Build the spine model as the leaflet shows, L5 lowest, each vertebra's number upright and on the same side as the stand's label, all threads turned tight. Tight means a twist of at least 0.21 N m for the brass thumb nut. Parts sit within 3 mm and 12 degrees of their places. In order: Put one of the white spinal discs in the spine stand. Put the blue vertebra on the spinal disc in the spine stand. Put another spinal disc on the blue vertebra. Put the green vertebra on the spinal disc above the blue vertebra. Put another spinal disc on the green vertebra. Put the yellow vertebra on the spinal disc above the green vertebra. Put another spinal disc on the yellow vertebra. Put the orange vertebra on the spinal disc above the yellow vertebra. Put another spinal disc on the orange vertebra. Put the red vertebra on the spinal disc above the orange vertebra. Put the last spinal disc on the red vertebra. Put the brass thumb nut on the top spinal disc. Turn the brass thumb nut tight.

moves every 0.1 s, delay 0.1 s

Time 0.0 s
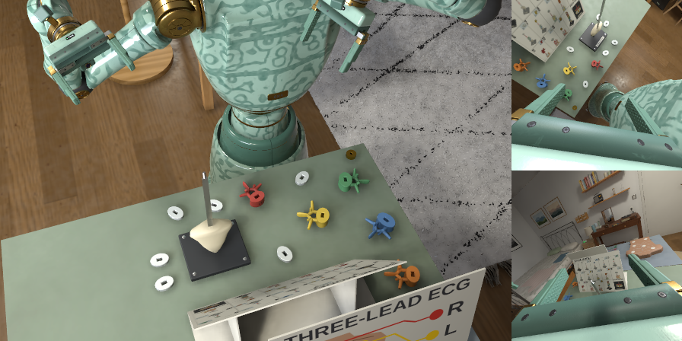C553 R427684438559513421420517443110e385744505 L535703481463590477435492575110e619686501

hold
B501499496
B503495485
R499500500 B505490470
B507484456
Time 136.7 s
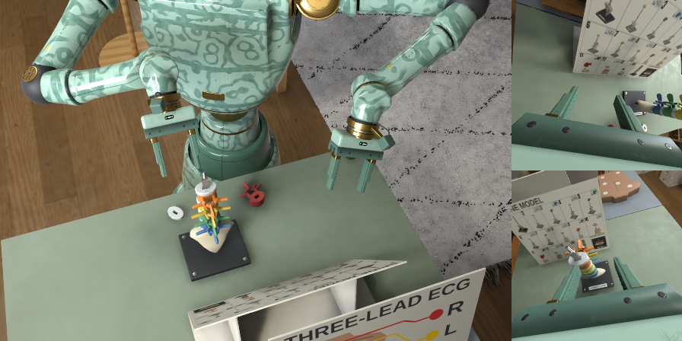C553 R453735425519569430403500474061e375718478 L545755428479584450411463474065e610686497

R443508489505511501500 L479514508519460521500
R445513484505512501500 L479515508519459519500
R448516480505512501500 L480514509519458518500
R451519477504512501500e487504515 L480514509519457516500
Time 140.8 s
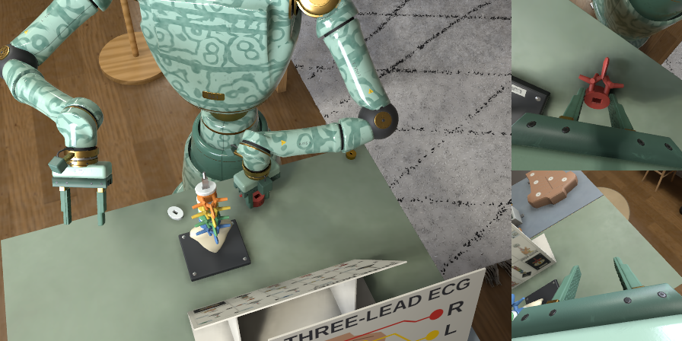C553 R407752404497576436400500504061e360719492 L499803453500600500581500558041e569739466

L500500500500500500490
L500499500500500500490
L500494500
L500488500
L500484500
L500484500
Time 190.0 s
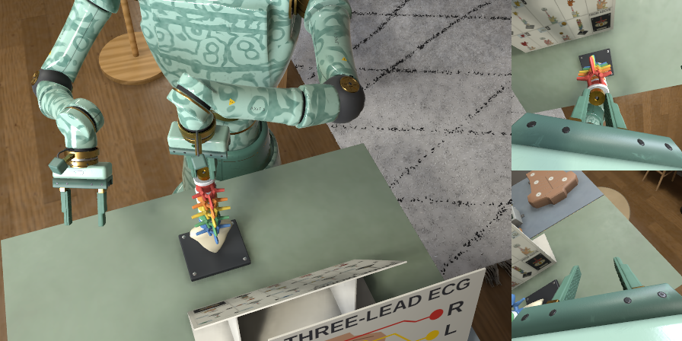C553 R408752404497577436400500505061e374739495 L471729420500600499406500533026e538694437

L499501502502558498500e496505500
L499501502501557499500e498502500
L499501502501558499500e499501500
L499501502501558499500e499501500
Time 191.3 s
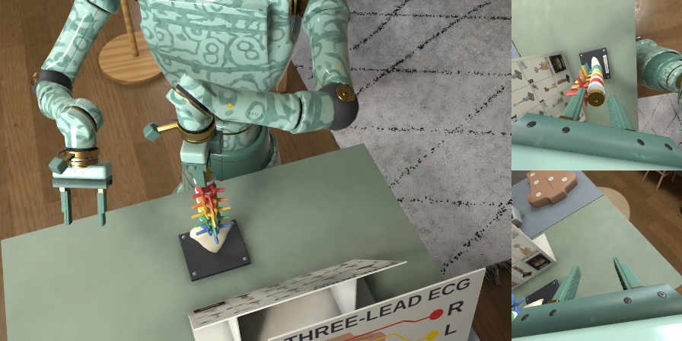C553 R407752404497577436400501505061e374739495 L471730420500600499512501599041e536698437

L501499501500488500500
L501499501500466500500
L500499500499449501500
L500499500499443501500
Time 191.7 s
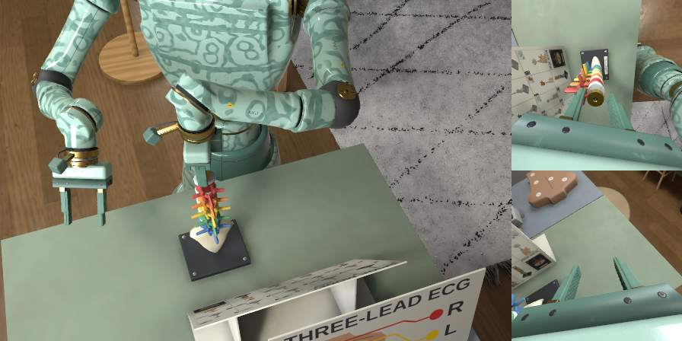C553 R407752404497577436400501505061e374739495 L471730420500600500480500598041e538693437

L501499501499443501500
L501499500499443501500
L500499500499444501500
L500499500499443501500
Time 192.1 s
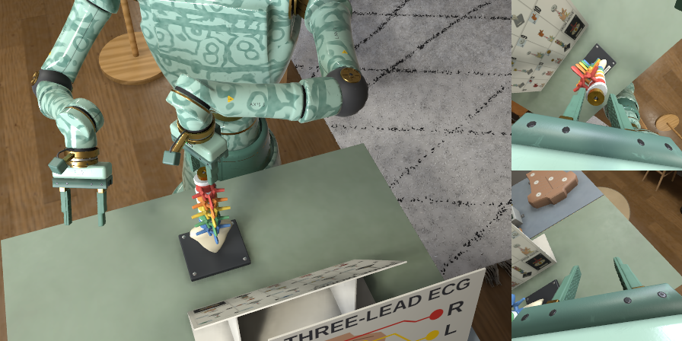C553 R407752404497577436400500505061e374739495 L471730420500600500414500551041e540685437

L501499501499443501500
L501499501499443501500
L501499501499443501500
L500500500500443501500
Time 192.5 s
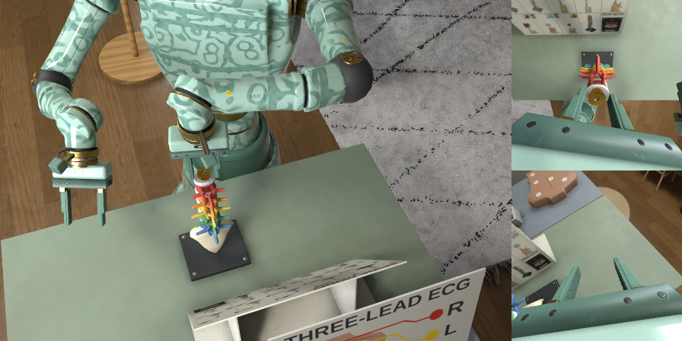C553 R407752404497577436400500505061e374739495 L471730420500600499402500481041e541678438

L500499500500444500500
L501499500499443500500
L501499501499443501500
L500499501499443501500
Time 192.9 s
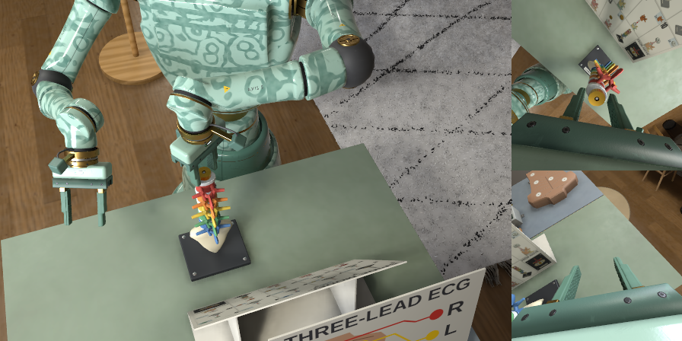C553 R407752404497577436400501505061e374739495 L471730420500600500457500410041e540668440

L500499501499443501500
L500499500499443500500
L501499500499443500500
L501499501499444501500
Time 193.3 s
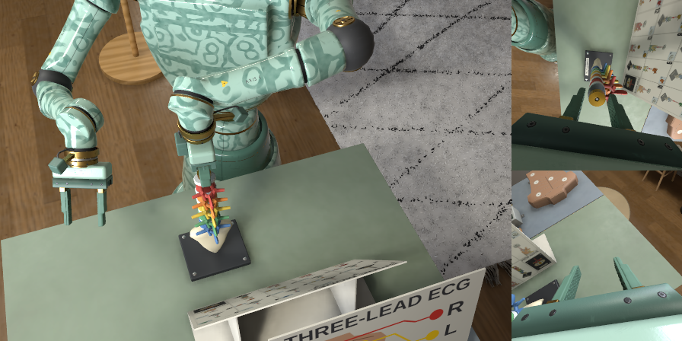C553 R407752404497577436400500505061e374739495 L471730420501600500538500407041e537660443

L500499501499444501500
L500499500499443501500e494485507
L500499500499443501500e496493503
L501499501499443501500e500498501
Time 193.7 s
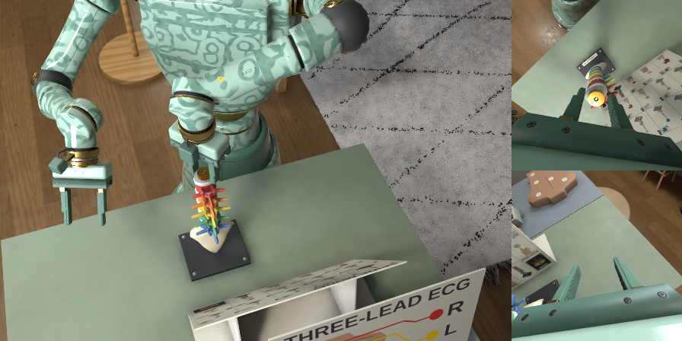C553 R407752404497577436400500505061e374739495 L471730420500600500590500456041e535654445

L501499501499443501500e501500500
L500500500499443501500e500500500
L500500500499456500460e499500500
L500500501499478500500
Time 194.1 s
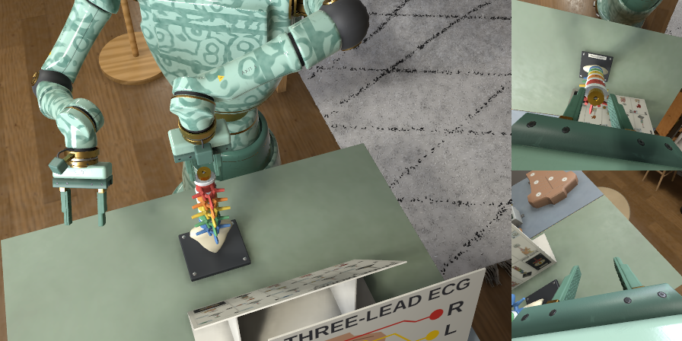C553 R407752404497577436400501505061e374739495 L471730420500600500590500544041e535653445

L500499501500494500500
L501499501
L501499501500513500500
L501499501501535499500
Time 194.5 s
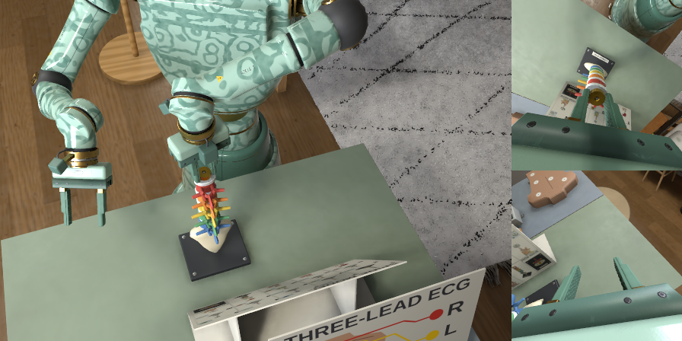C553 R407752404497577436400501505061e374739495 L470730420500600500585500553027e535654445

L501500501501551499500
L501500501501557499500
L501500502501557499500
L501500502502557499500
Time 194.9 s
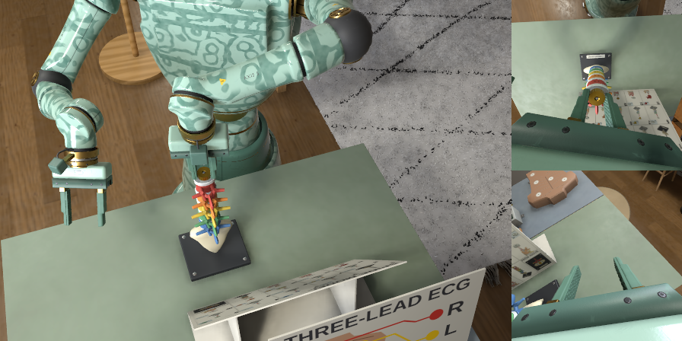C553 R407752404498577436400501505061e374739495 L470730420500600499600500494027e538660442

L501500502502558498500
L501500502501558498500
L501500502501557499500
L501500502501557499500
